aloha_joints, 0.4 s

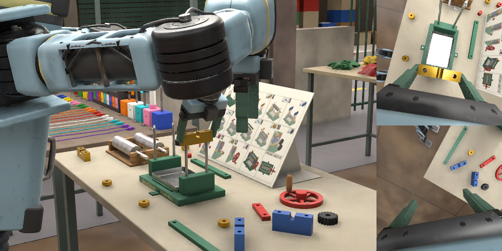R joints 110 68 -85 113 -82 100 -89, 399 -356 318, 0 0 -100, 72 70 0, 110. L joints 99 -2 -101 57 81 -101 -32, 532 55 182, 1 42 -91, 100 -1 0, 92. Torso joints 501. Base. Camera -203 -1179 544, 49 84 -23, 86 -50 -2
[1.735, -0.034, -1.763, 1.001, 1.410, -1.763, -0.554, 0.84, 1.915, 1.194, -1.482, 1.974, -1.434, 1.753, -1.550, 1.00, 0.501, 0.000, 0.000, 0.000]

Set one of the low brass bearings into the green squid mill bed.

[1.650, -0.070, -1.819, 0.925, 1.377, -1.678, -0.562, 0.74, 1.911, 1.194, -1.484, 1.973, -1.435, 1.751, -1.551, 1.00, 0.501, 0.000, 0.000, 0.000]
